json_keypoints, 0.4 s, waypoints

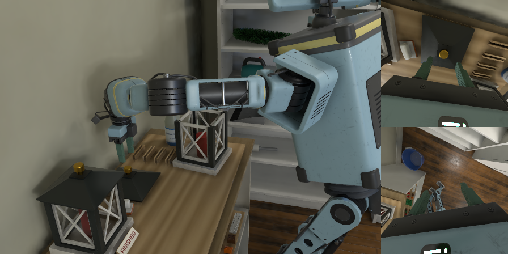R 301 -503 339, 0 0 -100, -50 -87 0, 77. L 506 477 142, -1 0 -100, 42 -91 0, 55. Base. Camera -410 1116 783, 62 -65 -45, -74 -67 -5
{"right": {"points": [300.3, -502.5, 458.8, 325.0, -461.1, 338.7, 276.8, -544.8, 338.8]}, "left": {"points": [507.9, 477.7, 261.8, 521.9, 443.1, 141.7, 490.4, 511.4, 141.9]}, "base": [0.0, 0.0, 0.000]}

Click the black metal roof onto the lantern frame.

{"right": {"points": [300.1, -502.4, 458.6, 324.8, -460.9, 338.6, 276.6, -544.7, 338.7]}, "left": {"points": [507.3, 478.7, 201.3, 523.6, 445.8, 81.0, 491.5, 513.9, 81.6]}}
